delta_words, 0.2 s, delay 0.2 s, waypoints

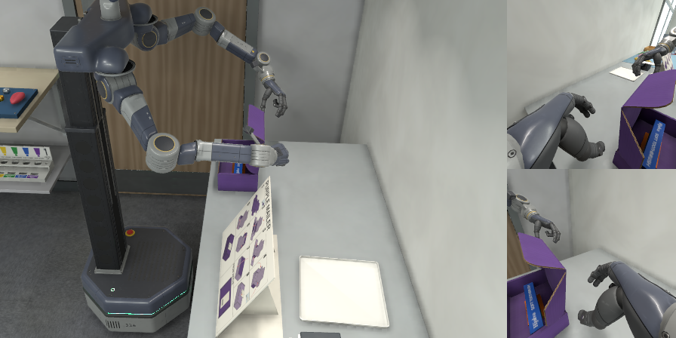R 96 999 1405, -21 81 55, 83 -15 54, 54, tips 15 12 125, 23 81 125, 6 81 125, -10 40 67, -21 39 60. L 111 1002 1746, -22 79 -57, -86 12 50, 55, tips 15 -12 124, 24 -81 125, 7 -82 126, -10 -40 66, -21 -39 59. Base. Camera 2001, 2 60 80, 100 -4 0

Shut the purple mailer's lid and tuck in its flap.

R right 11 away 15 tipaway 1 cw 3 tipleft 3 close 1t500500500i500500500m500500500r500500500l501500500 L away 1 tipaway 0 close 1t500500500i500500500m500500500r500500500l501500500 B500501500
